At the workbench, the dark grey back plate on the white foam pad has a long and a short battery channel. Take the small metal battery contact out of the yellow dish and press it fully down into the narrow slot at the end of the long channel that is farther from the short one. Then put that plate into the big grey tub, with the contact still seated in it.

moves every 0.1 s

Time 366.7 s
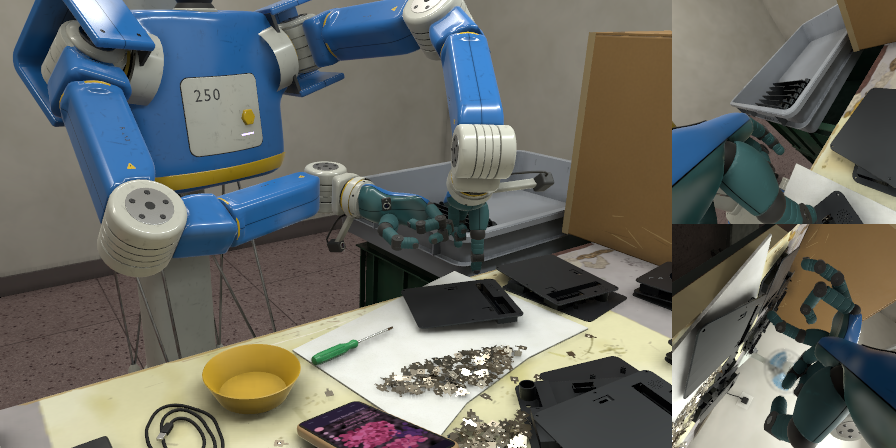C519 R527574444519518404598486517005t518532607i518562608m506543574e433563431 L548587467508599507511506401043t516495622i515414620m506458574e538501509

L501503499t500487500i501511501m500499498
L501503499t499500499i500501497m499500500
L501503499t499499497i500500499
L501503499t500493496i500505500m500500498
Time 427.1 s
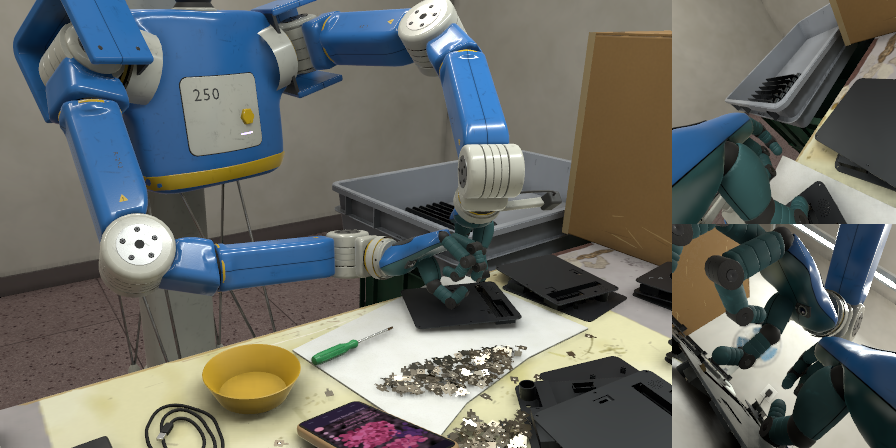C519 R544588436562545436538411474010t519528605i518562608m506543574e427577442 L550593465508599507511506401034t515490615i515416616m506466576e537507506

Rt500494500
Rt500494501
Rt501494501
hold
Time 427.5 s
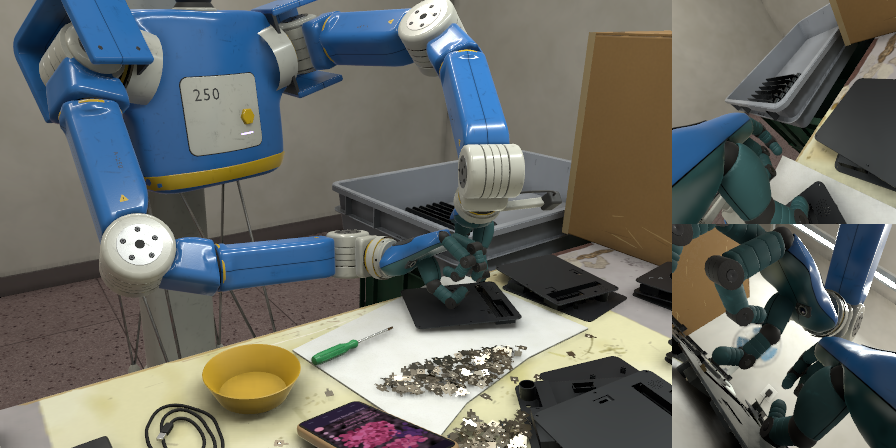C519 R544588436562545436538411474010t518528605i518562608m506543574e427577442 L550593465508599507511506401034t515490615i515416616m506466576e537507506

Rt501492502
Rt501494500
hold
Rt501494501
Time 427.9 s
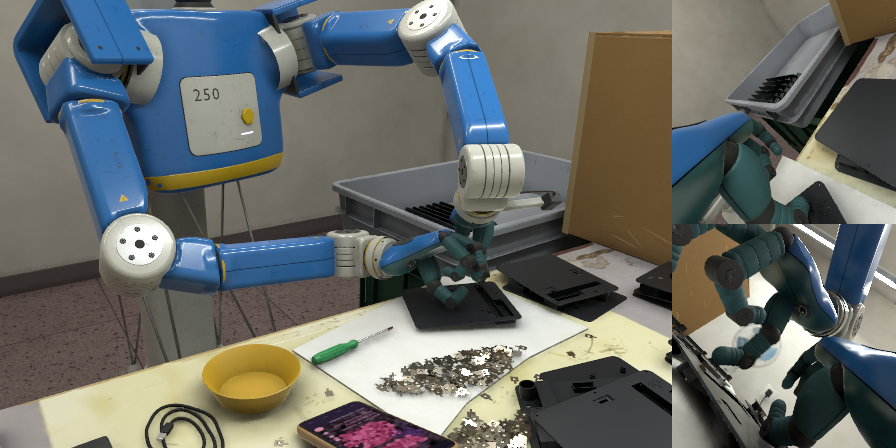C519 R544588436562545436538411474010t519527604i518562608m506543574e427577442 L550593465508599507511506401034t515490615i515416616m506466576e537507506

Rt501493502
Rt501492503
Rt501494501
hold
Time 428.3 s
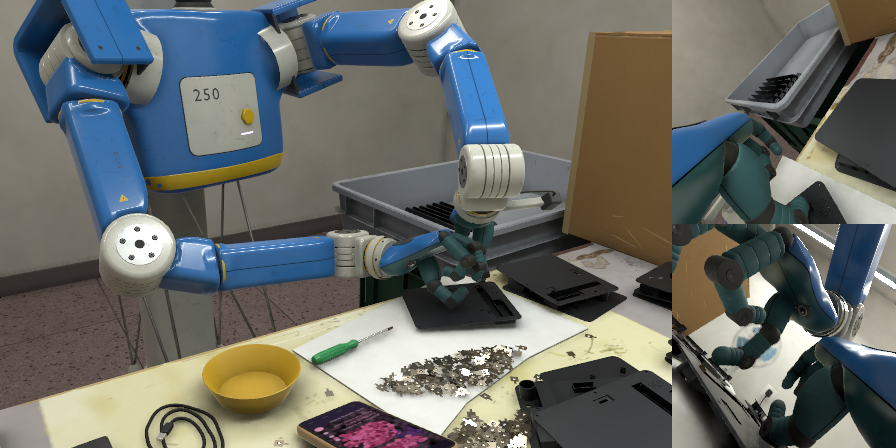C519 R544588436562545436538411474011t519527605i518562608m506543574e427577442 L550593465508599507511506401034t515490615i515416616m506466576e537507506

Rt501494501
hold
Rt500492503
Rt501494500
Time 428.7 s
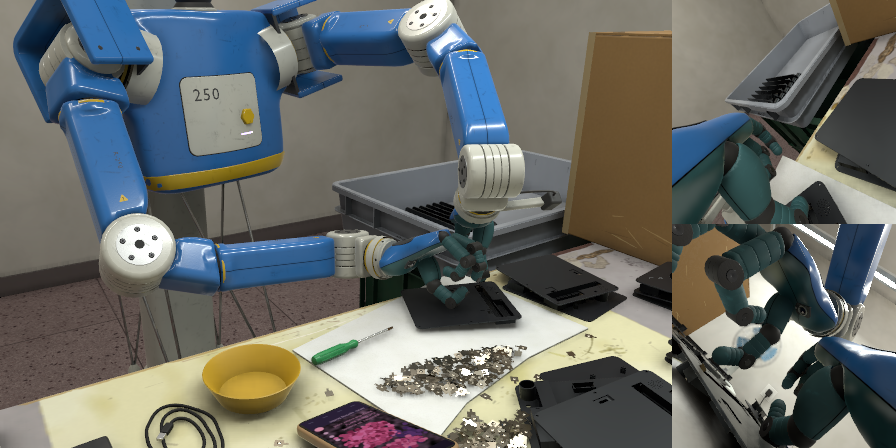C519 R544588436562545436538411474010t519527605i518562608m506543574e427577442 L550593465508599507511506401034t515490615i515416616m506466576e537507506

Rt500494501
Rt500494500
Rt501494501
Rt501493501
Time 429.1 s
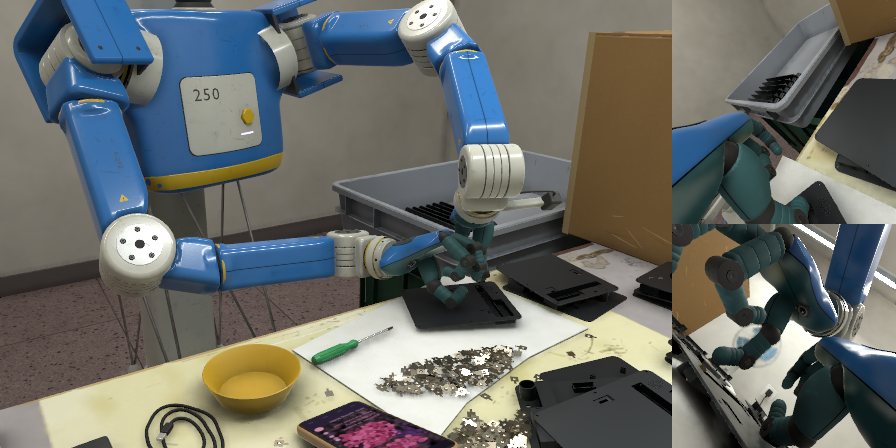C519 R544588436562545436538411474010t518528604i518562608m506543574e427577442 L550593465508599507511506401034t515490615i515416616m506466576e537507506

Rt501492503
Rt501494501
hold
hold
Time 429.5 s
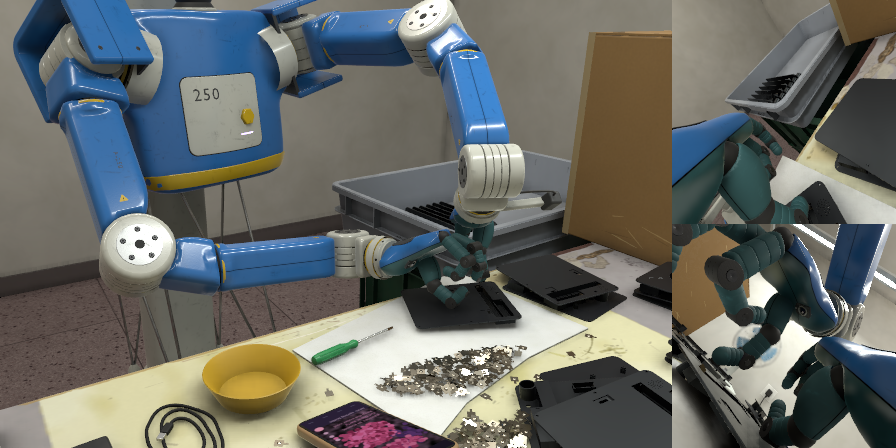C519 R544588436562545436538411474010t519527605i518562608m506543574e427577442 L550593465508599507511506401034t515490615i515416616m506466576e537507506

hold
Rt500493502
Rt500492503
Rt500494501
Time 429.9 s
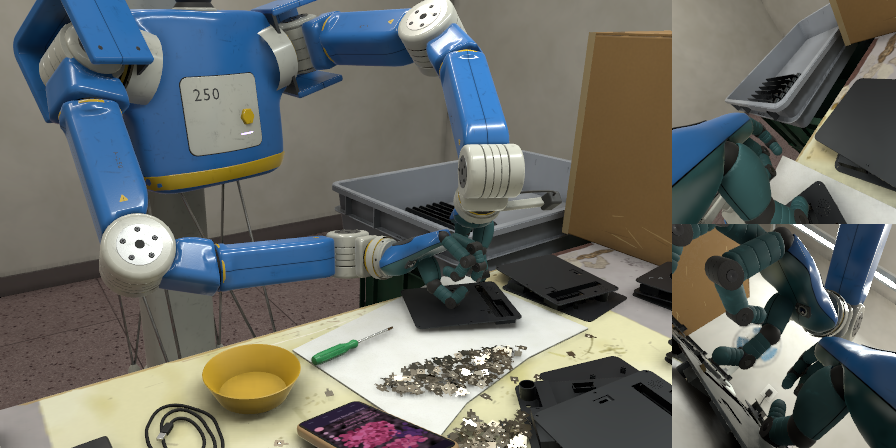C519 R544588436562545436538411474010t519527605i518562608m506543574e427577442 L550593465508599507511506401034t515490615i515416616m506466576e537507506

hold
Rt500494501
hold
Rt500492503
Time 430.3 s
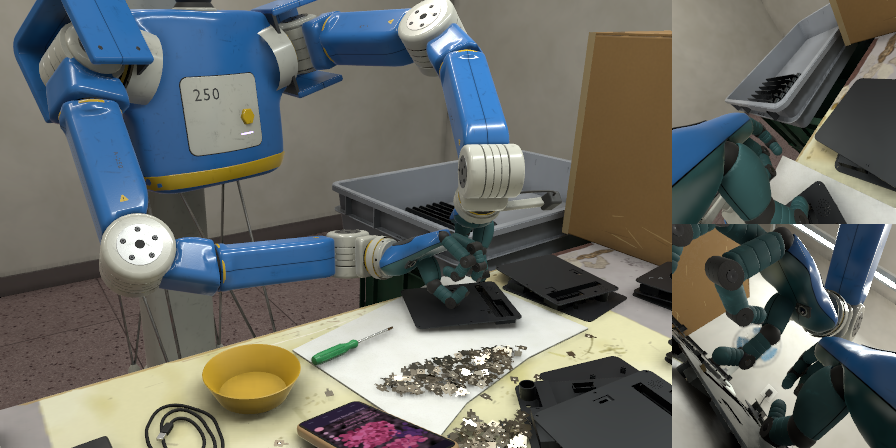C519 R544588436562545436538411474010t519527605i518562608m506543574e427577442 L550593465508599507511506401034t515490615i515416616m506466576e537507506

Rt500494500
Rt500494501
Rt501494500
Rt501494501
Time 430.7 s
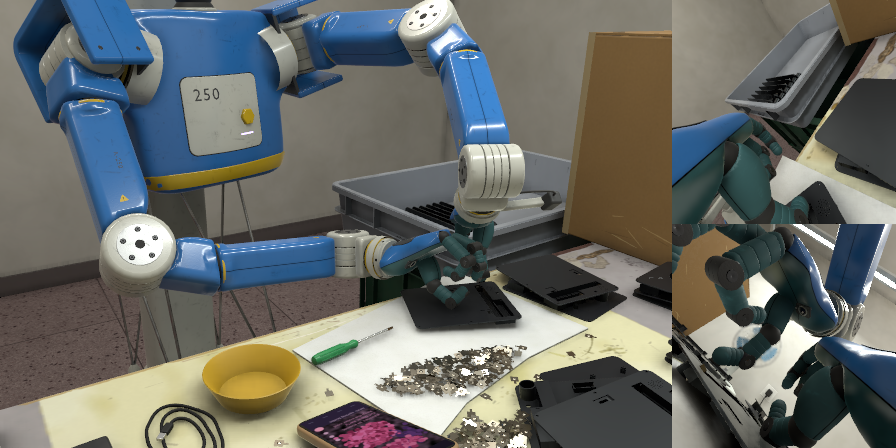C519 R544588436562545436538411474010t518527605i518562608m506543574e427577442 L550593465508599507511506401034t515490615i515416616m506466576e537507506

Rt501493501
Rt500492503
Rt501494501
hold
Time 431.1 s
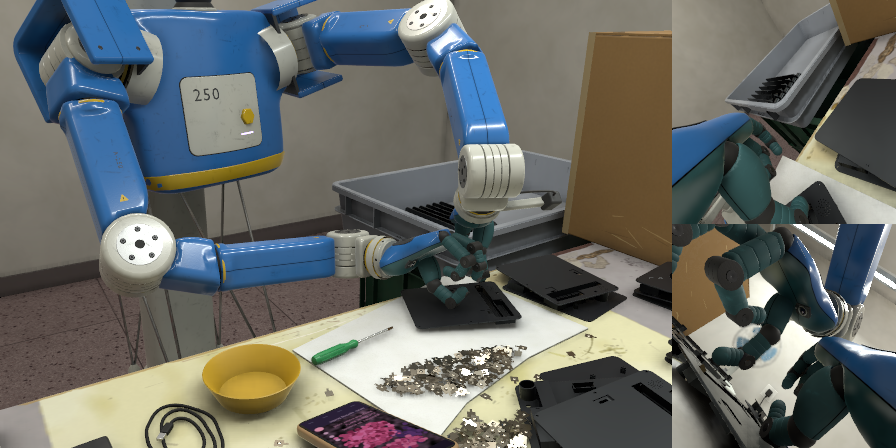C519 R544588436562545436538411474011t519527605i518562608m506543574e427577442 L550593465508599507511506401034t515490615i515416616m506466576e537507506

Rt501495501
Rt501494501
Rt500493501
Rt500494500
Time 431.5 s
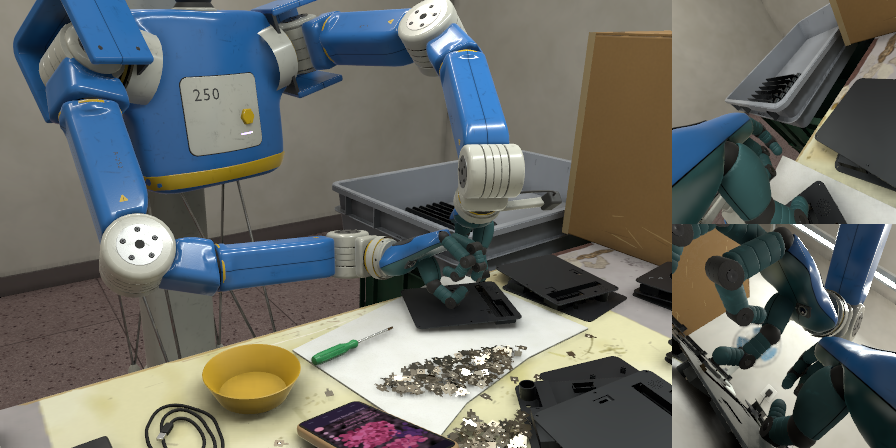C519 R544588436562545436538411474010t519528605i518562608m506543574e427577442 L550593465508599507511506401034t515490615i515416616m506466576e537507506

hold
Rt501494502
Rt501493502
hold
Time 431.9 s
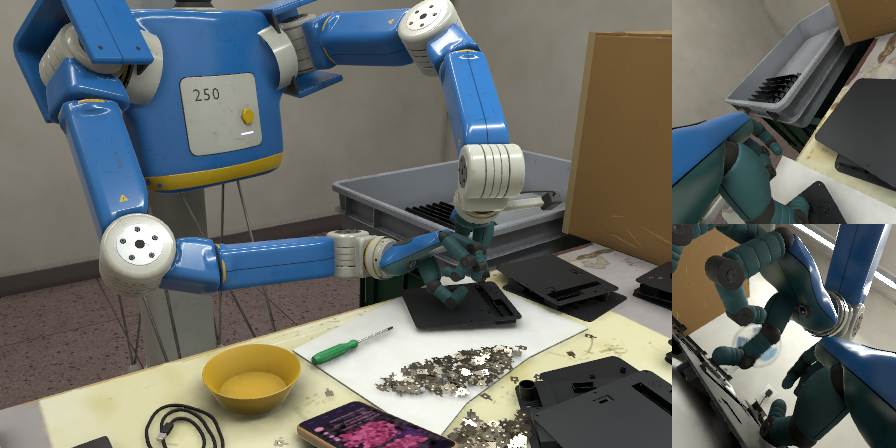C519 R544588436562545436538411474010t519528604i518562608m506543574e427577442 L550593465508599507511506401034t515490615i515416616m506466576e537507506

hold
Rt501492503
Rt501494501
hold
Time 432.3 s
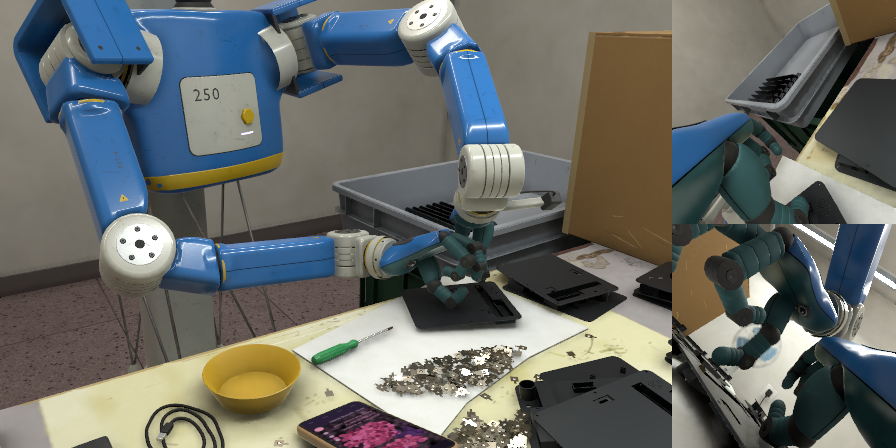C519 R544588436562545436538411474011t519527605i518562608m506543574e427577442 L550593465508599507511506401034t515490615i515416616m506466576e537507506

Rt501494501
hold
Rt500492503
Rt500494500
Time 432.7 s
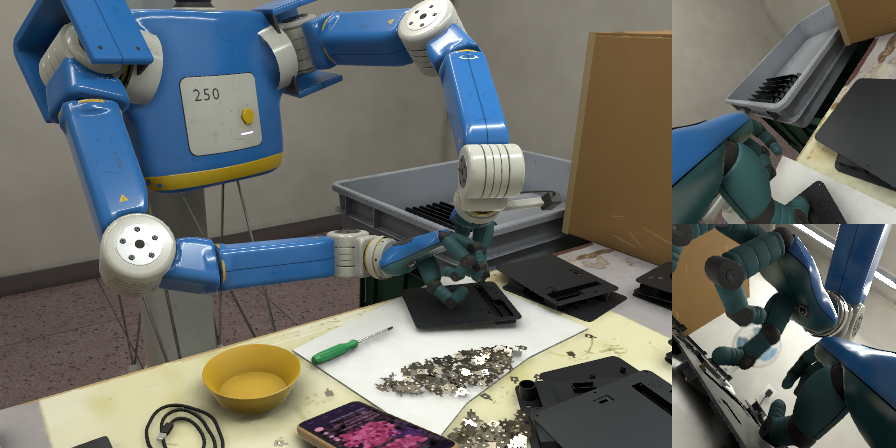C519 R544588436562545436538411474010t519527605i518562608m506543574e427577442 L550593465508599507511506401034t515490615i515416616m506466576e537507506

Rt500494501
Rt501494500
Rt501494501
Rt501493501
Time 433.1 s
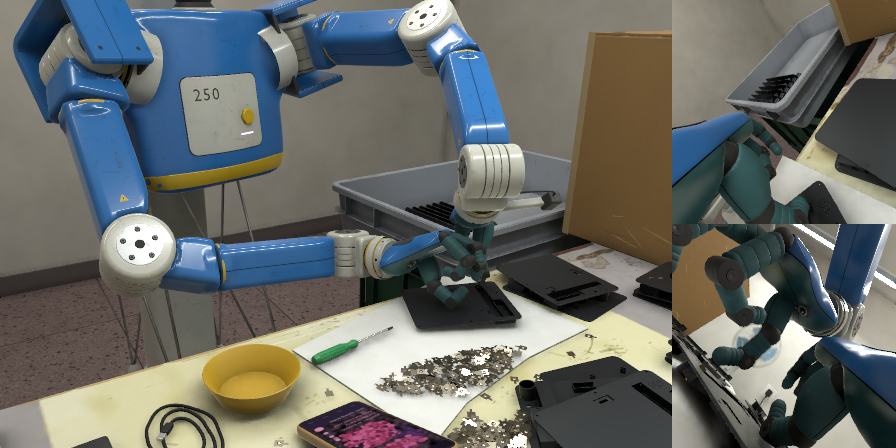C519 R544588436562545436538411474010t519527604i518562608m506543574e427577442 L550593465508599507511506401034t515490615i515416616m506466576e537507506

Rt501492503
Rt501494501
hold
Rt501495501
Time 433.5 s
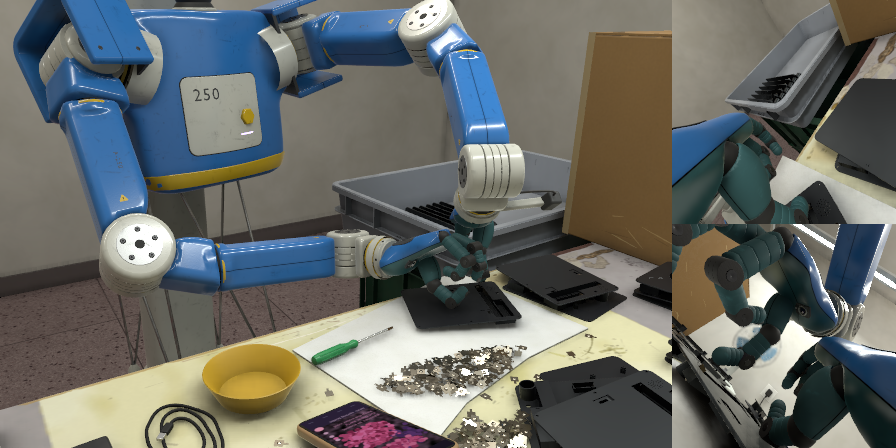C519 R544588436562545436538411474010t519527605i518562608m506543574e427577442 L550593465508599507511506401034t515490615i515416616m506466576e537507506

Rt500494501
Rt500493502
Rt500494501
hold
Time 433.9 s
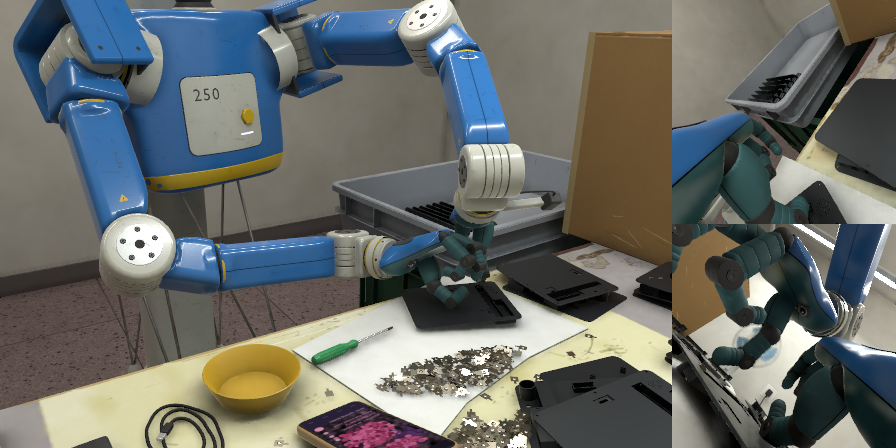C519 R544588436562545436538411474010t519527605i518562608m506543574e427577442 L550593465508599507511506401034t515490615i515416616m506466576e537507506

hold
Rt500492502
Rt500494501
hold
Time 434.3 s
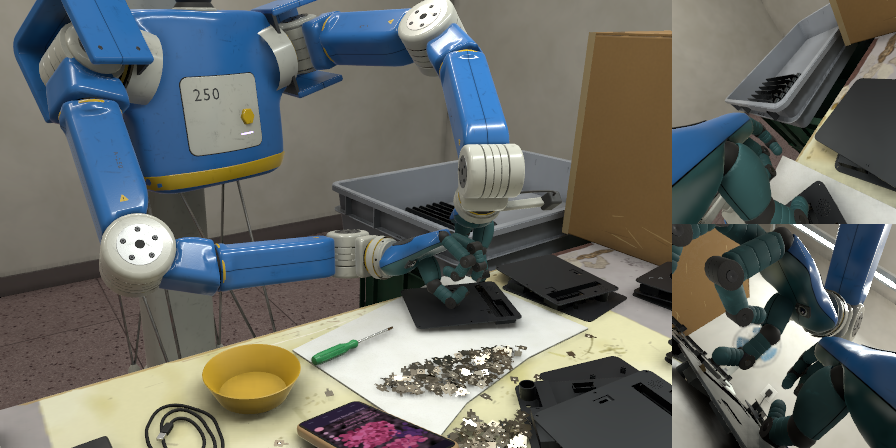C519 R544588436562545436538411474010t519527605i518562608m506543574e427577442 L550593465508599507511506401034t515490615i515416616m506466576e537507506

Rt500493501
Rt500492502
Rt500494501
L498500501
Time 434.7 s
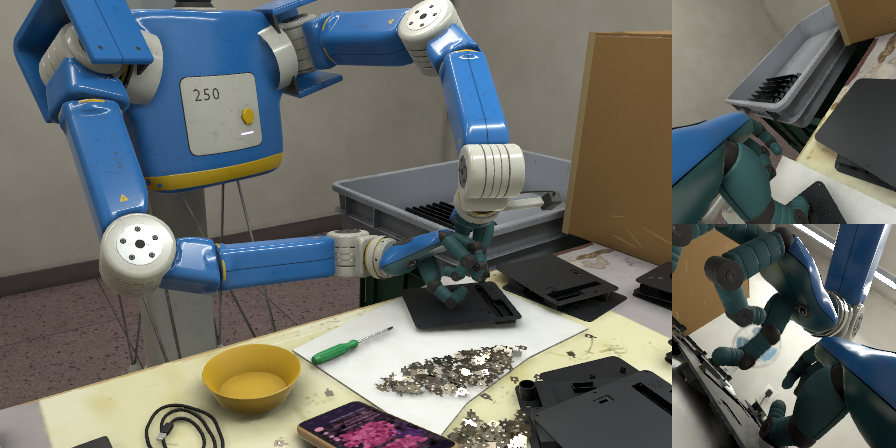C519 R544588436562545436538411474011t519527605i518562608m506543574e427577442 L550593465508599507511506401034t515490615i515416616m506466576e537507506

L496501501
L494502501
L494502501
Rt500494502 L496503501
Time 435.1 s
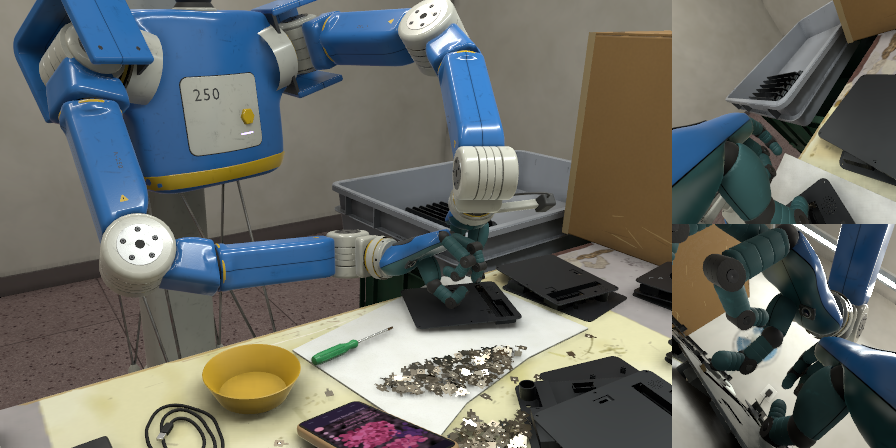C519 R544588436562545436538411474010t519528605i518562608m506543574e427577442 L548593466508599507511506401034t515490615i515416616m506466576e537507506

Rt500492503 L498503500
Rt500494500 L499503500
Rt500494500 L499501500
hold
